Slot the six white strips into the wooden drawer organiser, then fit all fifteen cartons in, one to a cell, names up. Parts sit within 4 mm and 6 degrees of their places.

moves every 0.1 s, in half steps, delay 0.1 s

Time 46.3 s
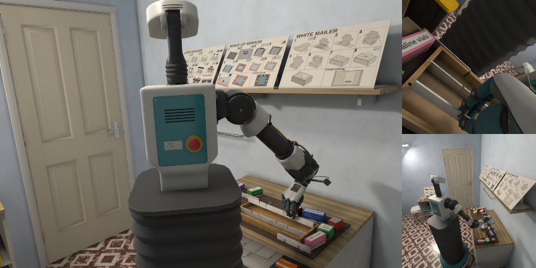C512 R592661540488599504424494435000t515539624i524552626m506553625r490543556l478542551e582585491

R499506496
R497504495
R497502493498500498500
R495502493
R496504497
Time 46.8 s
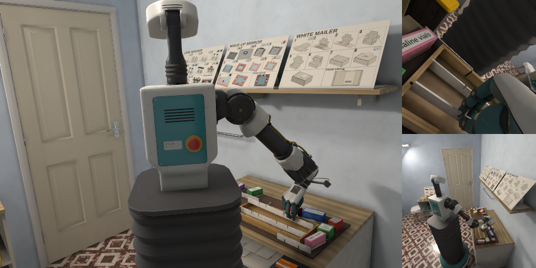C512 R592662540489599504424494435000t515539624i524552626m506552625r490543556l478542551e581586491

R498504502498500498500
hold
R496498501
hold
hold
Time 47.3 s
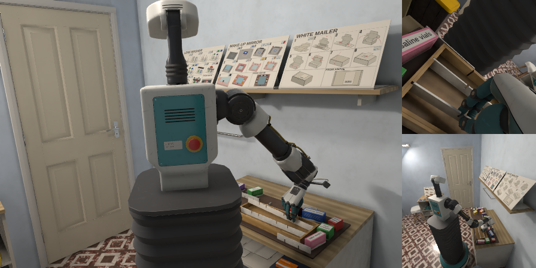C512 R592664540490599503424494435000t515539624i524552626m506552625r490543556l478542551e580587492

hold
R500486500
R500474500
R500466500
R496466497
R495472495498500498500
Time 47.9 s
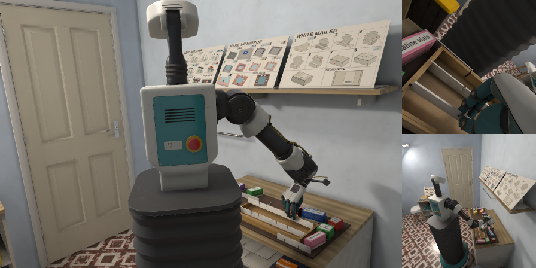C512 R592660540490599503424494435000t515539624i524552626m506552625r490543556l478542551e583585490

R493478493497500493500
hold
hold
R498496500
hold
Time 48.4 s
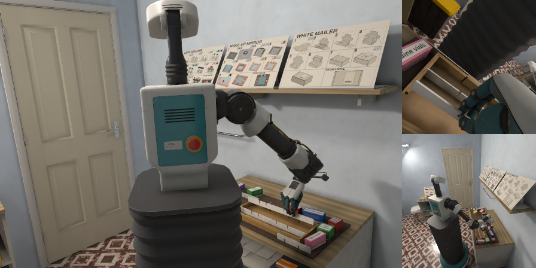C512 R591657539493600501424495435000t515539624i524552626m506552625r490543556l478542551e584584488

hold
R498498500502498502500
R500502500507498505500
R500506498509498505500
R500510498508498503500
R498508500
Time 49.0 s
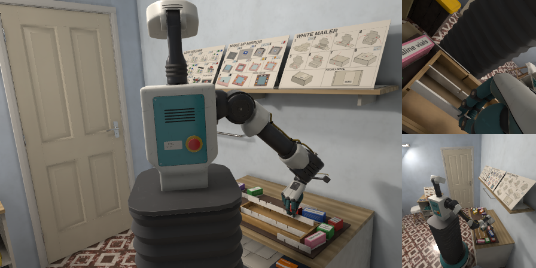C512 R592658539490599505425496434000t515539624i524552626m506552625r490543556l478542551e585583487

R500504502
R502502502
R502500502
R502502500
R502504498
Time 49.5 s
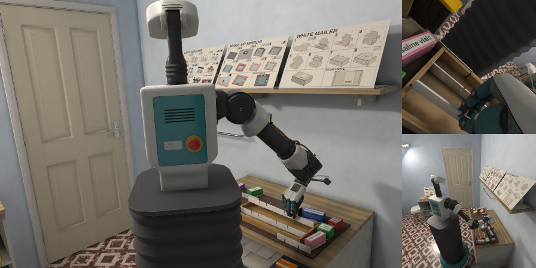C512 R592660539490599506425496434000t515539624i524552626m506552625r490543556l478542551e583584488

R503506496
R501506496
R498506498
R497504495
R497502495
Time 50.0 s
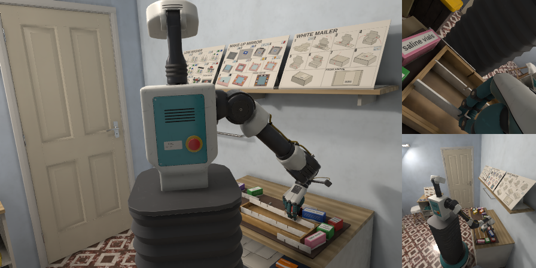C512 R593662539490599506425496434000t515539624i524552626m506552625r490543556l478542551e582585489

R495502495
R494502497498500498500
R496504499
R498504502496500497500
hold
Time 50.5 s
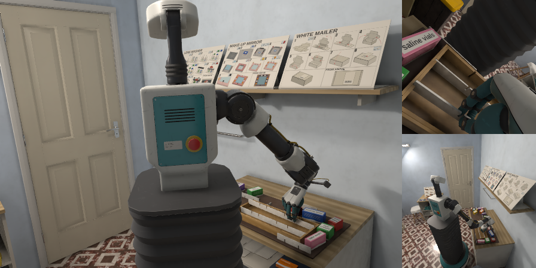C512 R592663539491599505425496434000t515539624i524552626m506552625r490543556l478542551e581586490

hold
hold
R498502500
R498506500502500498500
R498510500
R498510500t502509498i499496499m500495498
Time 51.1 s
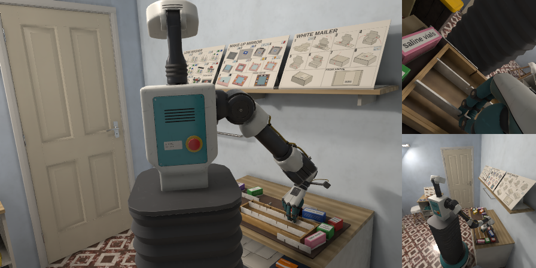C512 R592665539492600505425497434000t515539624i524552626m506552625r490543556l478542551e580587491

R498506500500500498500t501503499i499499499m500498499
Rt500499500i500501500m500501500
Rt500496500i500503500m500503500
Rt500495500i500505500m500505500
Rt500494500i500508500m500507500r500498504l500498504
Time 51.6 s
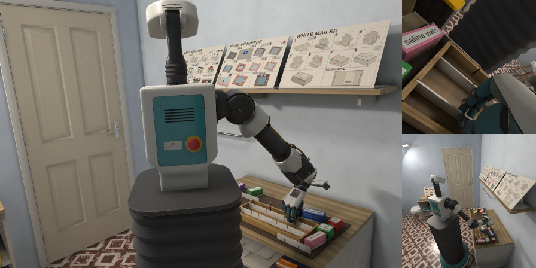C512 R592666539493600505425498434003t515536625i524554626m507555625r490543556l478542551e579588491

Rt500497500i500505500m500505500r500499504l500499503
Rr500498507l501498506
Rt500501500i499500500
Rr500500503l500500503
Rr500500502l500500502
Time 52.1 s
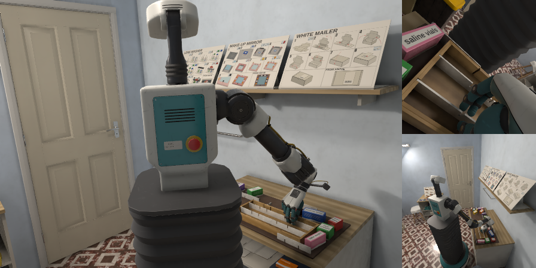C512 R592666539493600505425498434012t515533625i524560626m507560625r490541563l478539557e579588491

Rr500500502
hold
Rr500500502l501500501
R498484500
R498466500
R498446498
R496434497
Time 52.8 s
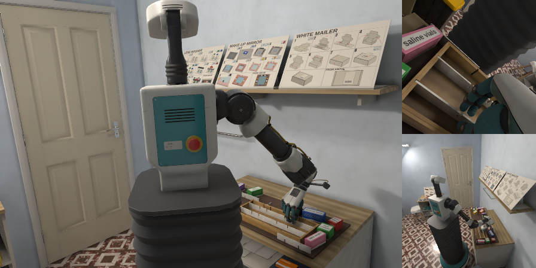C512 R592663539493600505425498434012t515533625i523560626m507560625r490541566l479539559e582586489

R496434497
R496442499
R498458500
R498476500
hold
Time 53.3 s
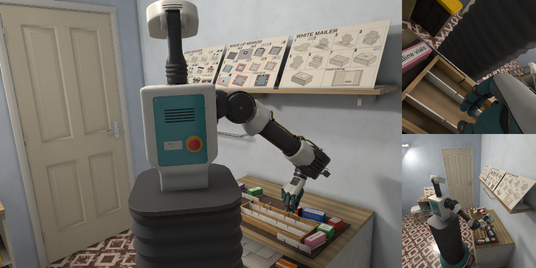C512 R592651539493600505425498434012t515533625i523560626m507561625r490541566l479539559e590578484

hold
hold
B499500495
B495500482
B489501464
B484502448
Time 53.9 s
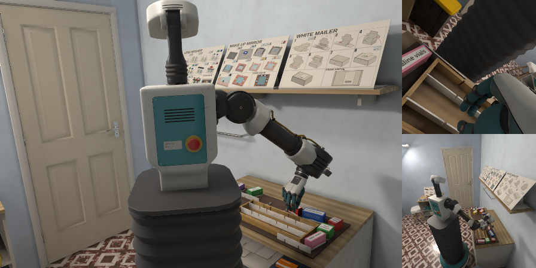C512 R595651535493600505423497437012t515533625i523560626m507561625r490541566l479539559e590578477

B481502437
B481502436
B482502442
B486501455
B492500474
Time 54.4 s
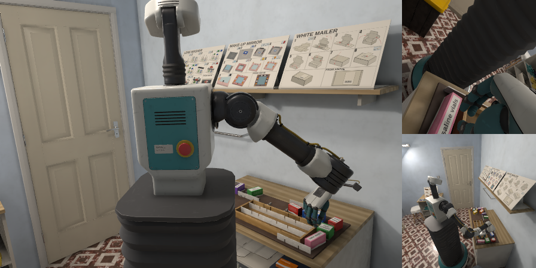C512 R606650497494600507411498455012t515533625i523560626m507561625r490541566l479539559e590578445

hold
hold
hold
hold
hold
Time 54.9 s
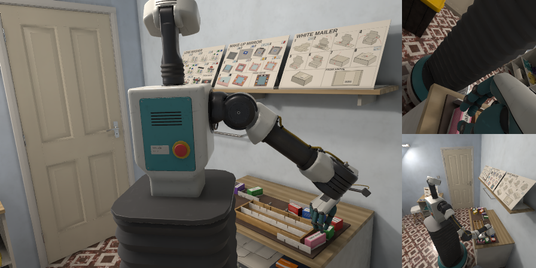C512 R606651495494600507410498456012t515533625i523560626m507561625r490541566l479539559e589578443

R484496500503496490500t500501500i500499500
R471500504507494481500t500506498i500497499m499498499r500500499
R456504508510490471500t500503500i500497500m500497500r500499500
R448506508513488468500t500504499i500498499m500498500r500500499
R444506510515488466500t500506498i500497499m500498499r500500497l500500498
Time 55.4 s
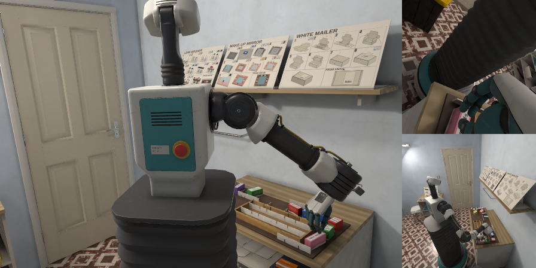C512 R602651496507599511413511453006t515537624i523558625m506558625r490540566l479539559e589578435

R442506509517488466500t500499500i501500500m500499500r501500500l500500501
R444506510519488467500i500501501r500500501l500500501
R444506510519488467500
R444506510519488467500
R446506510519488467500
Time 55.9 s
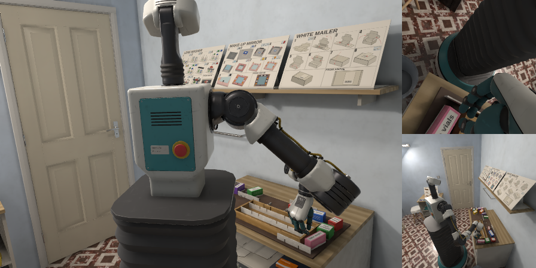C512 R589653499534590528427544448006t515536624i523558626m506557625r490540566l479539560e577587425

R448510510521490467500
R452516509519490468500
R461526506516492476500
R471530506511494481500
R485524504
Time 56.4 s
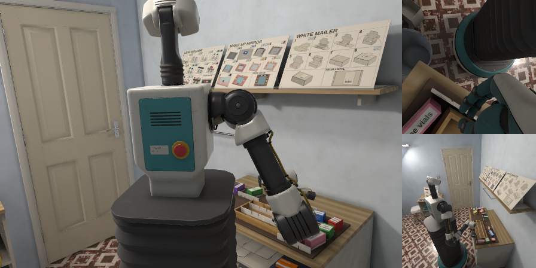C512 R580657501548577542441564451006t515536624i523558626m506557625r490540566l479539560e549601421

R493510503
hold
hold
hold
hold
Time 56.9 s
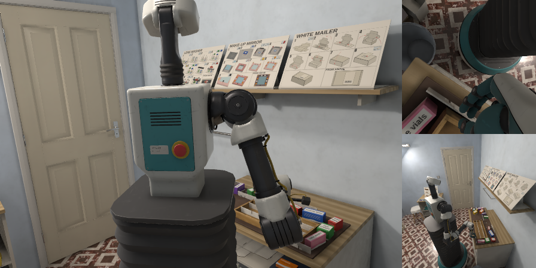C512 R579659501551574544444567451006t515536624i523558626m506557625r490540566l479539560e546602421

hold
hold
R499500504
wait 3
R498512502
R498526502502500498500
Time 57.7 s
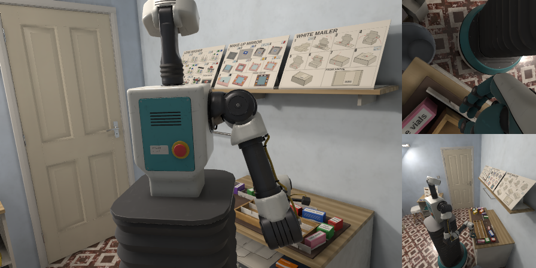C512 R579659502551574544444567451006t515536624i523558626m506557625r490540566l479539560e545603421

R498524502
hold
hold
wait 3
R500502502
R500506502
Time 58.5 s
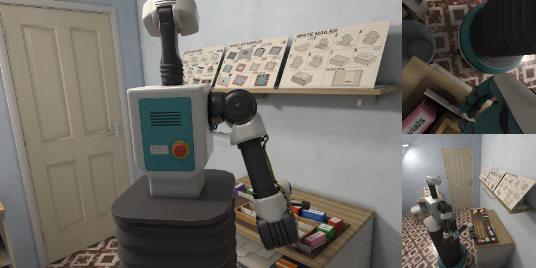C512 R579663502551574544444568452006t515536624i523558626m506557625r490540566l479539560e543603421

R498510502
R498508502
R496506501
R494504499
R492502497
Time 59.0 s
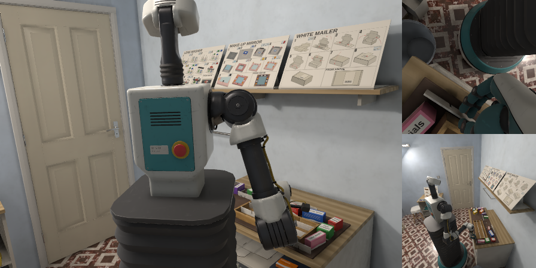C512 R579665502551574544444568452006t515536624i523558626m506557625r490540566l479539560e542604422

R491500495
R492496497
R494492499
R500490502498500502500
R502492502
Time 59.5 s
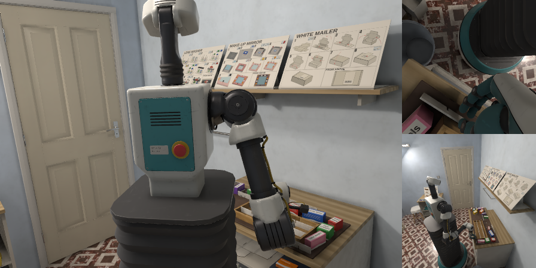C512 R577665501551574544444568452006t515536624i523558626m506557625r490540566l479539560e541603421

R503496507495500503500
R503500507495500505500
R505502507493500509500
R503504505490500511500
R501506504488500510500
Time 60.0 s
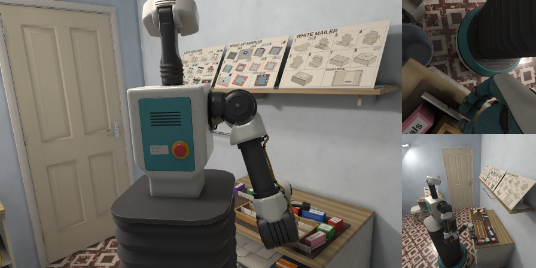C512 R578665501547578541441563449006t515536624i523558626m506557625r490540566l479539560e546603424

R499506504490500511500
R501504504490500511500
R500504502
hold
Rt500503500
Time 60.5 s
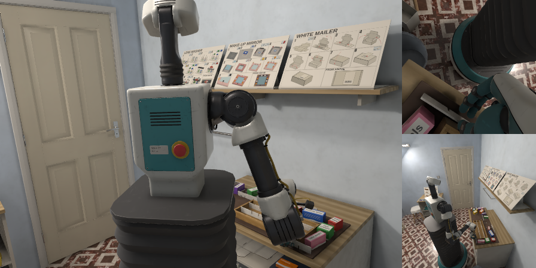C512 R579666502542583536437555445009t515533625i523558626m506557625r490540566l479539560e549603427

hold
Rt500503500i500495500m500496501
Rt500502499m500496500
Ri500494500m500495500
Rt500506498i500498499m500499499l500500499
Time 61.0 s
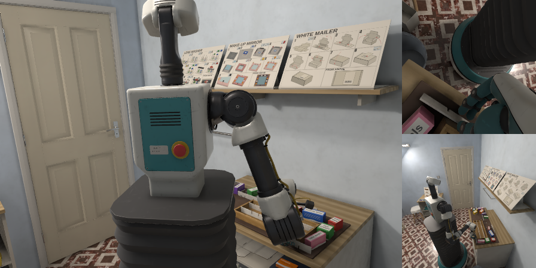C512 R579667502542584536437555445005t515532625i524553626m506553625r490540566l479539560e549603427

Rt500508499r500500498l500500498
Rr500500497l501500497
Rt500507499r500500497
Rr500501498l500501498
Rr500501498
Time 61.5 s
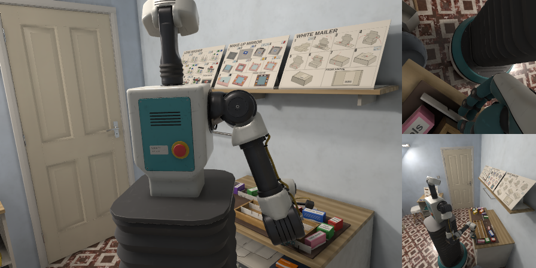C512 R579666502542583536437555446003t515535625i524552625m507553625r490541563l479540557e549603427

hold
R498492500
R498466500
R495442505498504502500
R493426519497512504500i500499500m500499500
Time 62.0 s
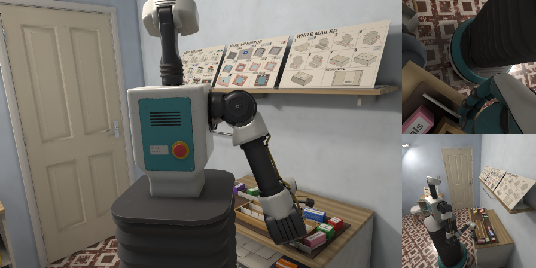C512 R578660502541584535436554446000t515540624i524552625m507553625r490541562l478540556e552602426

R487436534493520509500
R484458550490530513500t500501500
R479480558489534517500m500499500
R479492559489538519500
R479494558491538519500t500501500i500499500
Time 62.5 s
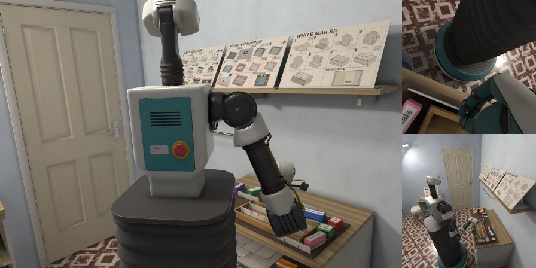C512 R575653512539590520420544459000t515540624i524552625m507552625r490541562l478540556e554604441

R481496558491538519500m500499500
R481496556493536521500t500502500
R481496556495536521500i499498500
R481496556497536520500t500502499m500499499
R481496556497536520500t500503499m500498499
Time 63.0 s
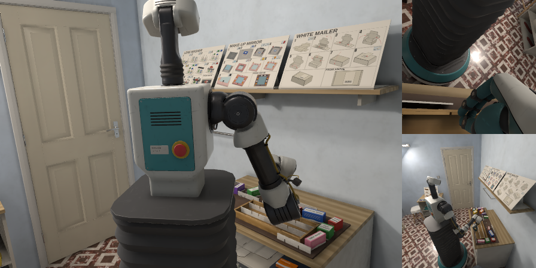C512 R571653524527596505405527483000t515541624i523551626m507552625r490541562l478540556e556604456

R482496554499536520500i500498499
R482496554499536522500i500498499
R482496554501536520500
R482496554503538521500
R482498552505538521500
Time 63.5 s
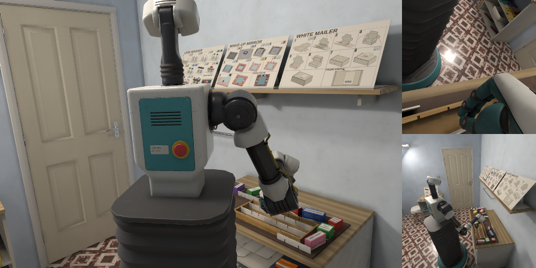C512 R566653537511599498401511512000t515541624i524550625m507551625r490541562l478540556e558602465

R482496552505536521500
R480496550507536519500
R480496552507536519500
R480498550509538520500
R480498550511536520500
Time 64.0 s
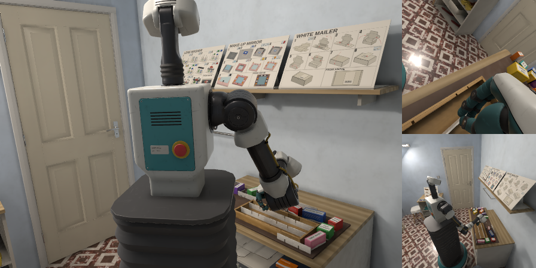C512 R561653551492600503411492544000t515541624i524550625m507551625r490541562l478540556e559600468

R480498550511536518500
R480498550511536518500
R480500550514538516500
R481504546514536514500
R482510540512532512500
